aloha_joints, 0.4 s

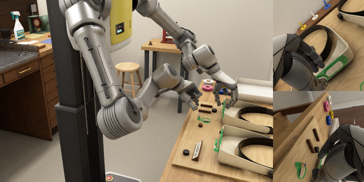R joints 31 32 -84 121 -9 -56 4, 444 49 935, 64 1 -77, -1 100 0, 12, tips 16 31 122, 18 71 124, 7 47 80, -11 43 71. L joints 33 40 -67 119 9 -80 76, 547 112 937, 0 0 -100, -100 8 0, 21, tips 16 -32 134, 25 -70 135, 7 -70 135, -11 -44 71. Torso joints 880. Base. Camera 571 -1009 1466, -33 85 -40, 93 36 0
[0.583, 0.700, -1.172, 2.073, 0.162, -1.397, 1.327, 0.20, 0.016, -0.032, 0.134, 0.025, -0.070, 0.135, 0.007, -0.070, 0.135, -0.011, -0.044, 0.071, 0.548, 0.552, -1.463, 2.119, -0.157, -0.970, 0.063, 0.12, 0.016, 0.031, 0.122, 0.018, 0.071, 0.124, 0.007, 0.047, 0.080, -0.011, 0.043, 0.071, 0.880, 0.000, 0.000, 0.000]

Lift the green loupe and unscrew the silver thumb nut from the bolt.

[0.544, 0.752, -1.120, 2.104, 0.166, -1.430, 1.365, 0.21, 0.015, -0.032, 0.134, 0.025, -0.070, 0.135, 0.007, -0.069, 0.135, -0.011, -0.044, 0.072, 0.548, 0.552, -1.463, 2.119, -0.157, -0.970, 0.063, 0.12, 0.016, 0.031, 0.122, 0.017, 0.071, 0.123, 0.007, 0.047, 0.080, -0.011, 0.043, 0.072, 0.880, 0.000, 0.000, 0.000]
